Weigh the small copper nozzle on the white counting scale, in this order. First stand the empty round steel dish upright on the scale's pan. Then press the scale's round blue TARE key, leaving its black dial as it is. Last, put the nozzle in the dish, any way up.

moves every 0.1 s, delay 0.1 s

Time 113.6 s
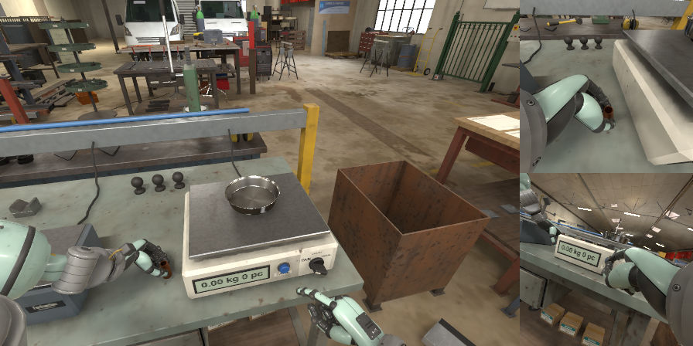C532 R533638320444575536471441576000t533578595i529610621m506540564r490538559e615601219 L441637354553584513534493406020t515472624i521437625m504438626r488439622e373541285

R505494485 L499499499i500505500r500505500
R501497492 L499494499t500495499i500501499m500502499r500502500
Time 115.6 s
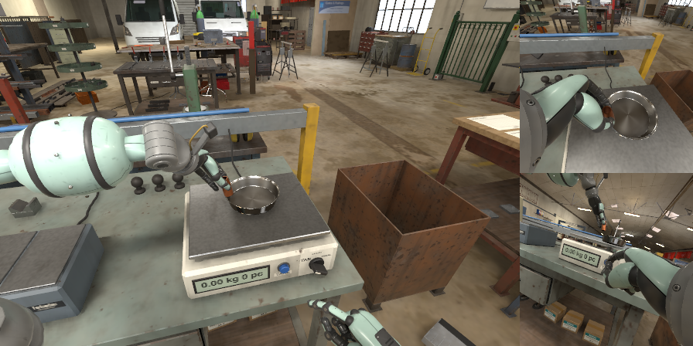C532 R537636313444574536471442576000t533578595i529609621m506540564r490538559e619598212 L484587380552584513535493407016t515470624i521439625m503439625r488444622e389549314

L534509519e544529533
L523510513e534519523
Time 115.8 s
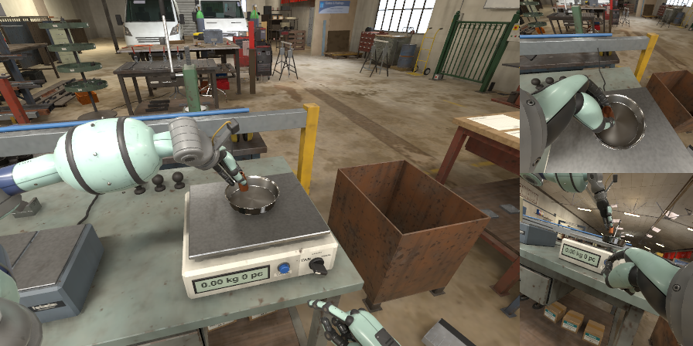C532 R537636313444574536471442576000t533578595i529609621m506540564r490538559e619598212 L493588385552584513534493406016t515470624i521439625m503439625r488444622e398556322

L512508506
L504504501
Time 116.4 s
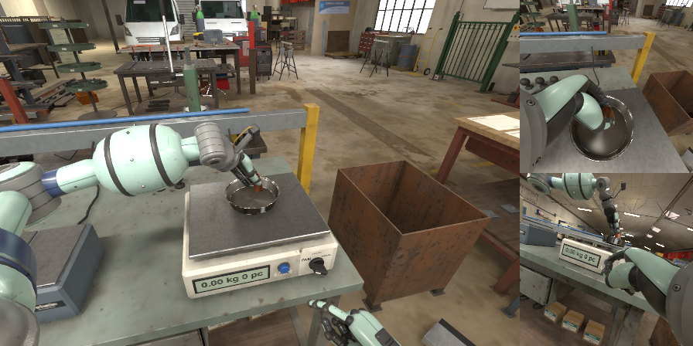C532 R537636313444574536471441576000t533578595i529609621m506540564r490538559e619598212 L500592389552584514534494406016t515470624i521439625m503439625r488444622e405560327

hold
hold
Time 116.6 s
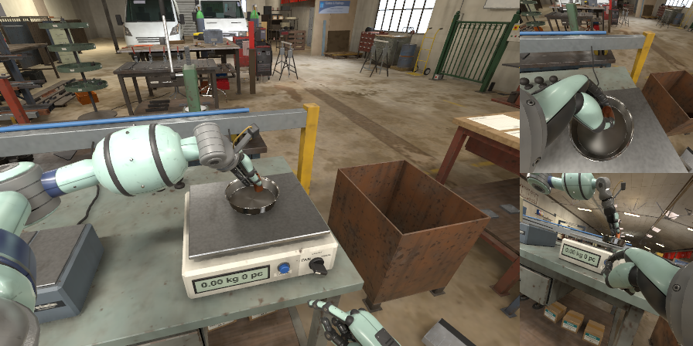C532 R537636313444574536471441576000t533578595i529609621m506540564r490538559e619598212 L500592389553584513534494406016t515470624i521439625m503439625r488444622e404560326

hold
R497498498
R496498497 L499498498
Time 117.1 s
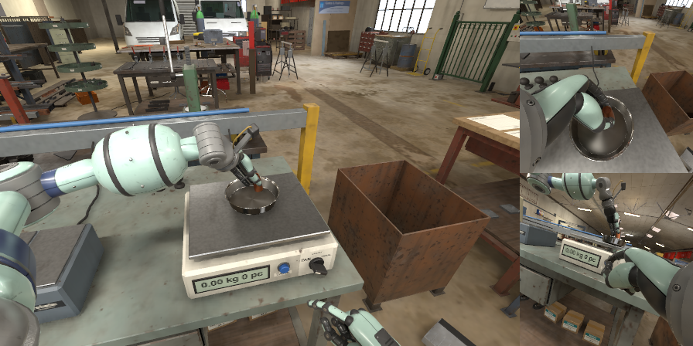C532 R536636313444574536471442576000t533578595i529609621m506540564r490538559e619598212 L500592389553584513534494406016t515470624i521439625m503439625r488444622e404560326

L499500499t500485496i499510497m501505498
L499505500
L499510500
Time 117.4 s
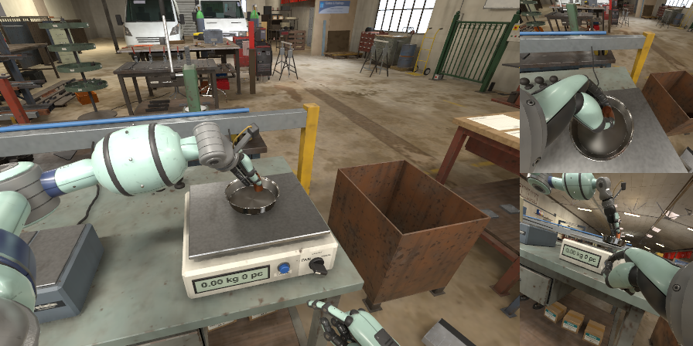C532 R536636313444574536471442576000t533578595i529609621m506540564r490538559e618599212 L500592389553584514534494406016t515470624i521439625m503439625r488444622e404560326

L499514501500499500500
L499515501t501489497i500508498m500504498
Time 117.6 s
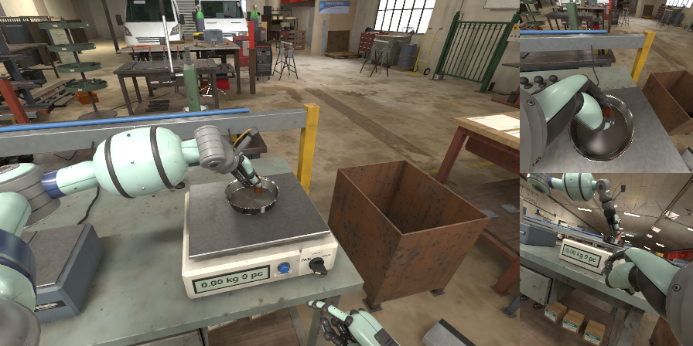C532 R536636313444574536471441576000t533578595i529609621m506540564r490538559e618599212 L500594390553584514534494406016t514470624i520439625m504439625r488444622e404561326

L499512499t500496499i500503499m500501499
L499507499t500501500i500499500m500499500
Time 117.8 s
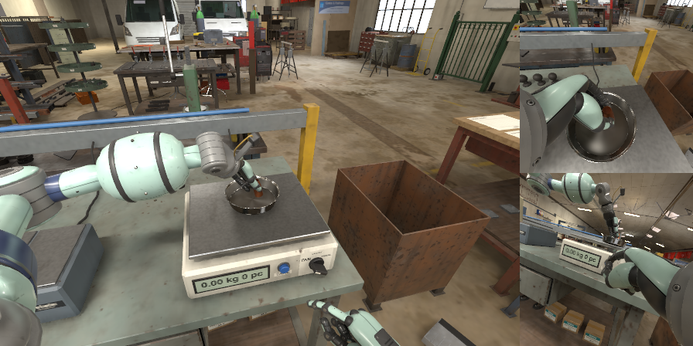C532 R536636313444574536471441576000t533578595i529609621m506540564r490538559e618599212 L500598390553584514535494406016t514470624i521439625m504439625r488444622e405562326

Lr500499500
Lt500501500i500499500m500499500r500498500
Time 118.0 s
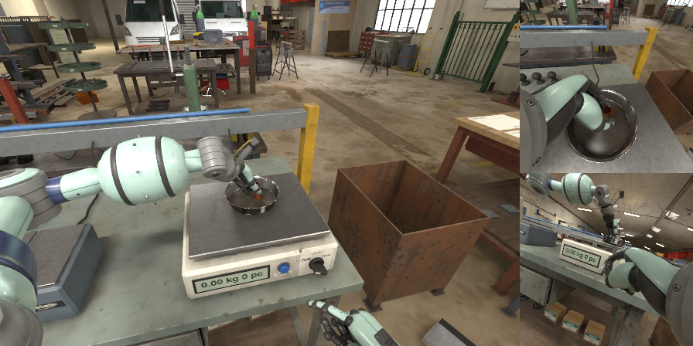C532 R536636313444574536471441576000t533578595i529609621m506540564r490538559e618599212 L500600390553584514535494406018t514471624i521438625m504438625r488444622e405563326

Li500499500m500499500r500498500
Lt500503500i500497500m500497500r500496500
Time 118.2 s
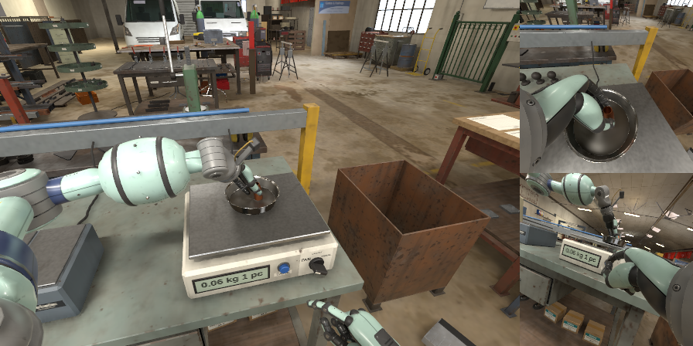C532 R536636313444574536471441576000t533578595i529609621m506540564r490538559e618599212 L500600390553584514535494406020t514472624i521437625m504438625r488443622e405563326

Lt500506500i500493500m500492500r500492500
Lt501509500i500490500m500489500r500487500
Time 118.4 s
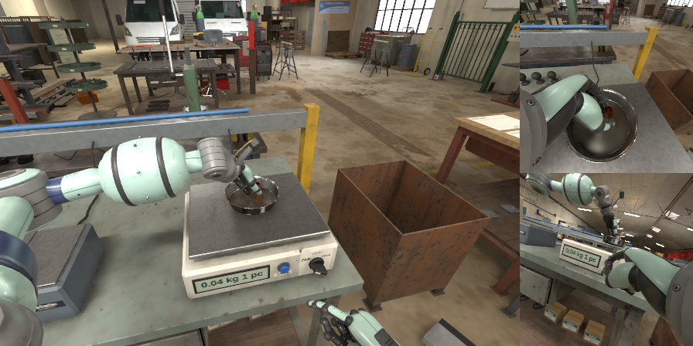C532 R536636313444574536471441576000t533578595i529609621m506540564r490538559e618599212 L500600390553584514535494406021t514473624i521436625m504437625r488441622e405563326

Lt501506500r500486500
L499499498499500500500r500491500
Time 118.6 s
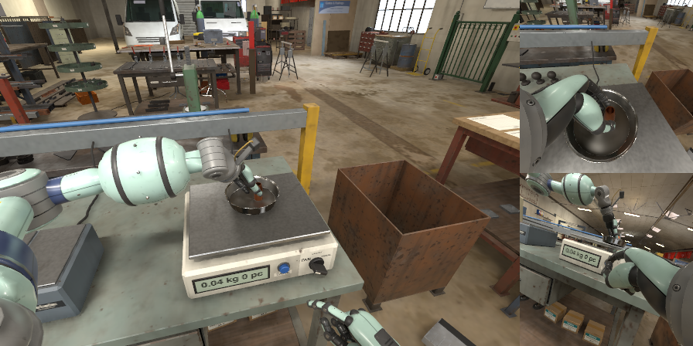C532 R536636313444574536471441576000t533578595i529609621m506540564r490538559e618599212 L500600390553584514535494406032t514478624i521430625m504430625r488434622e405563326

hold
L498496499t500502500i500498500m500498500r500498500
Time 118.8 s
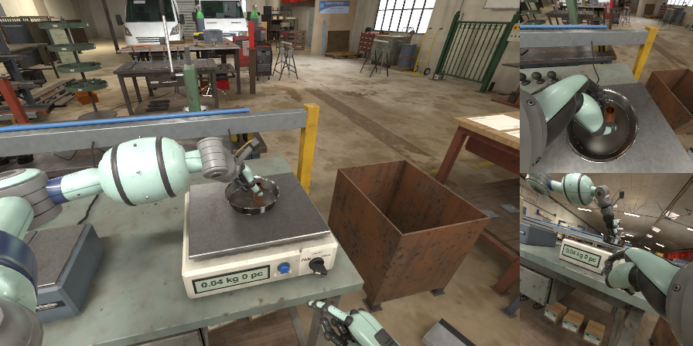C532 R536636313444574536471441576000t533578595i529609621m506540564r490538559e619599212 L500600390553584513535493407039t515480624i521426625m504426625r488426622e405563326

L497492498t500505500i500495500m500495500r500495500
L495484497i500495500r500495500
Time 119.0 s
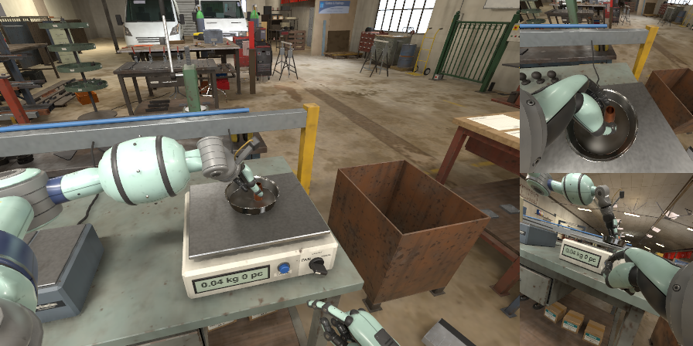C532 R536636313444574536471441576000t533578595i529609621m506540564r490538559e618599212 L500600390553584513535493407040t515481624i521426625m504425625r487425622e405562326

L494475496
L497469494
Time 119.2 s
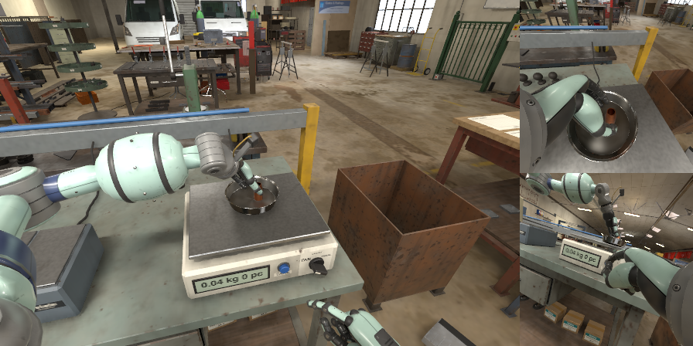C532 R536636313444574536471442576000t533578595i529609621m506540564r490538559e618599212 L499597390553584513535493407047t515484624i521422625m504422625r487422622e404561326

L503465490
L513466486500501500500
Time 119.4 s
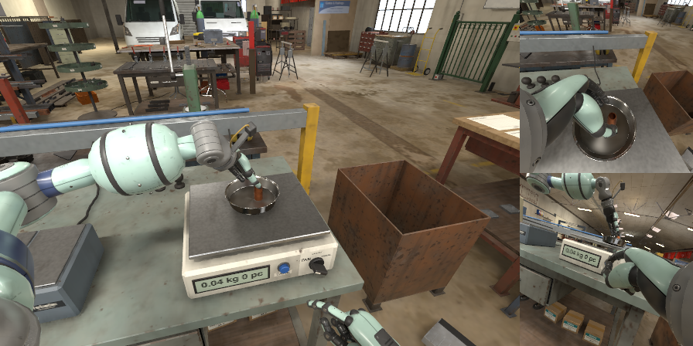C532 R536636313444574536471441576000t533578595i529609621m506540564r490538559e619599212 L499590389553584513535493407049t515485624i521421625m504421625r487420622e404559326

L523468482e531501520
L530473480e537503522
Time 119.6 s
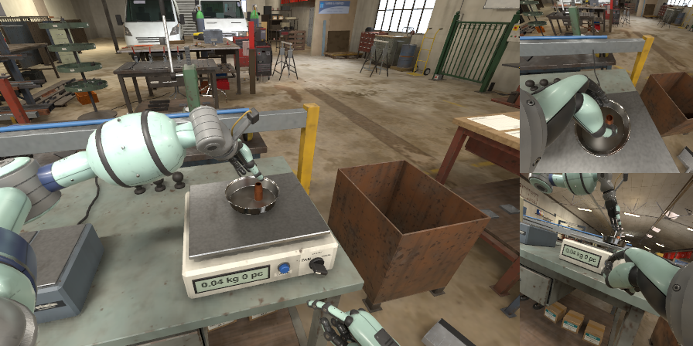C532 R536636313444574536471441576000t533578595i529609621m506540564r490538559e619599212 L502582386553584513535493406049t515485624i521421625m504421625r487420622e406558328

L533477480e541505522
L528482483e539503519
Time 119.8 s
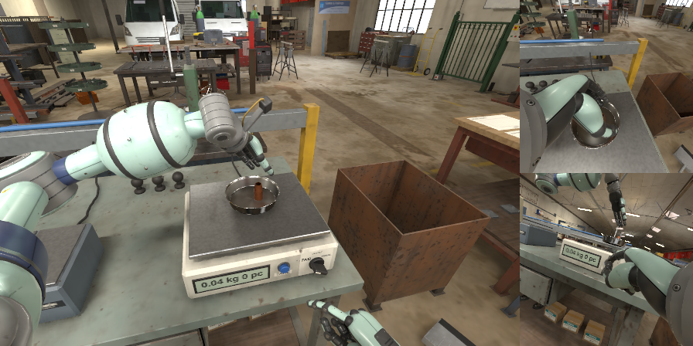C532 R536636313444574536471442576000t533578595i529609621m506540564r490538559e619599212 L508577382553584513534493406049t515485624i521421625m504421625r487420622e412558332

L519489487
L510493492
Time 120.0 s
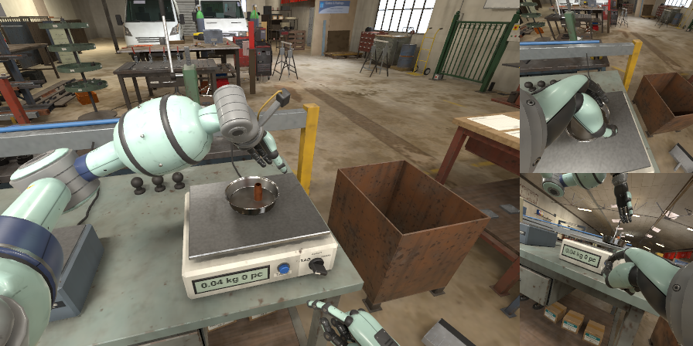C532 R536636313444574536471441576000t533578595i529609621m506540564r490538559e618599212 L515573378553584513534493406049t515485624i521421625m504421625r487420622e418558335

hold
hold
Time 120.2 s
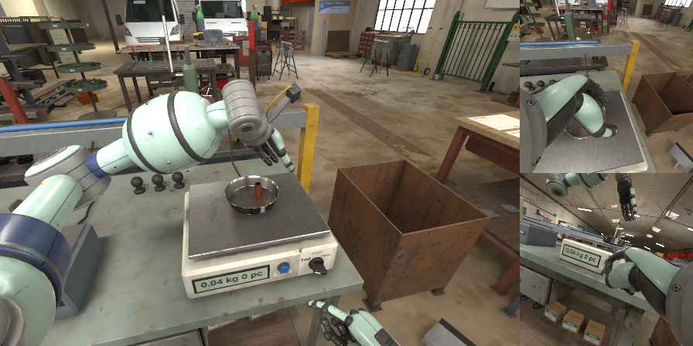C532 R536636313444574536471441576000t533578595i529609621m506540564r490538559e618599212 L517571377553584513534493406049t515485624i521421625m504421625r487420622e422558336

hold
hold
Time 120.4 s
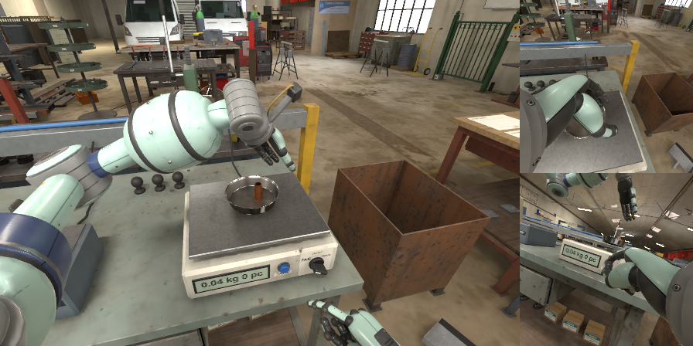C532 R536636313444574536471441576000t533578595i529609621m506540564r490538559e619599212 L518571377553584513534493406049t515485624i521421625m504421625r487420622e422558337

hold
hold
hold
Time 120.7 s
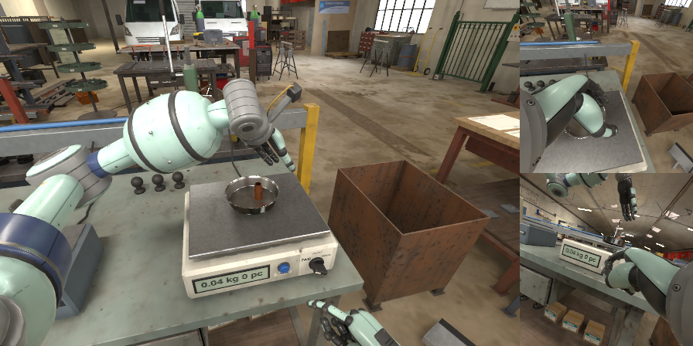C532 R536636313444574536471441576000t533578595i529609621m506540564r490538559e618599212 L517571377553584513534493406049t515485624i521421625m504421625r487420622e422558337

L500499499
hold
hold
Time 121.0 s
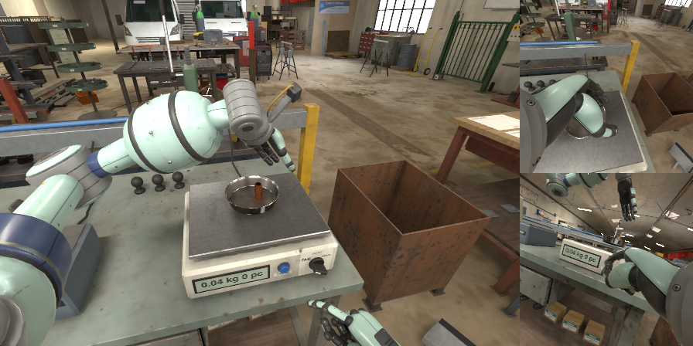C532 R536636313444574536471441576000t533578595i529609621m506540564r490538559e619599212 L518571377553584513534493406049t515485624i521421625m504421625r487420622e422558337

L499499498
hold
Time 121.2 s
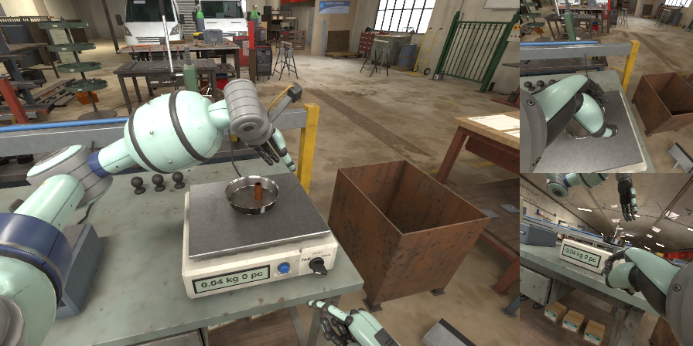C532 R536636313444574536471441576000t533578595i529609621m506540564r490538559e618599212 L518571377553584513534493406049t515485624i521421625m504421625r487420622e422558337

hold
hold
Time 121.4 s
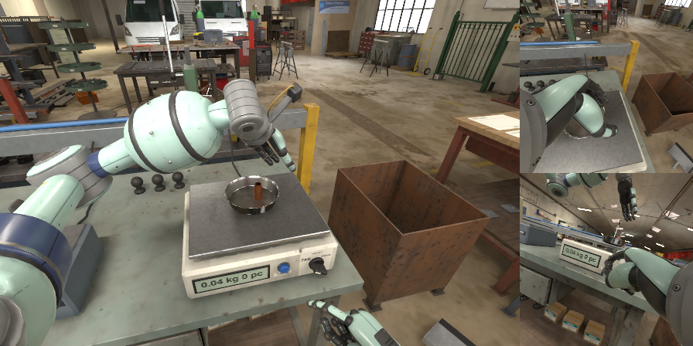C532 R536636313444574536471441576000t533578595i529609621m506540564r490538559e618599212 L518571377553584513534493406049t515485624i521421625m504421625r487420622e422558337

hold
hold
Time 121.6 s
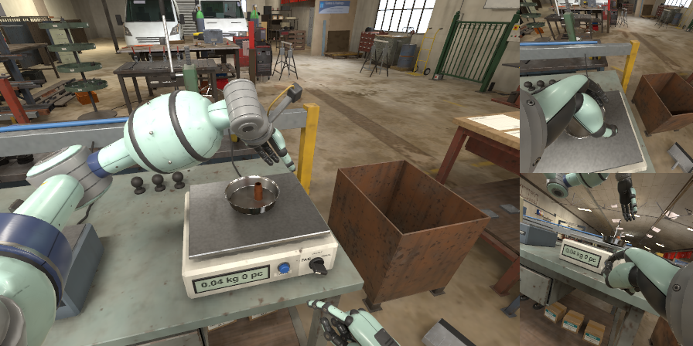C532 R536636313444574536471441576000t533578595i529609621m506540564r490538559e619599212 L518571377553584513534493406049t515485624i521421625m504421625r487420622e422558337

hold
hold
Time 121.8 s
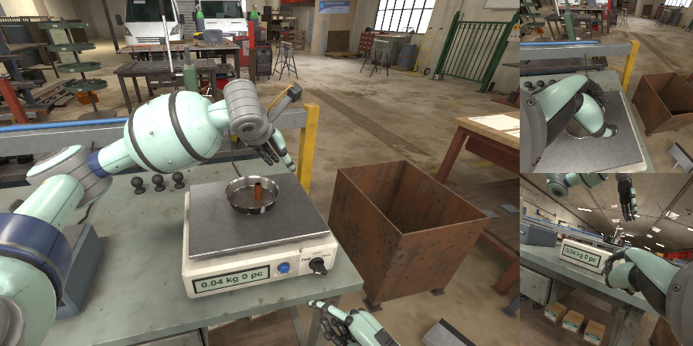C532 R536636313444574536471441576000t533578595i529609621m506540564r490538559e618599212 L518571377553584513534493406049t515485624i521421625m504421625r487420622e422558337

done
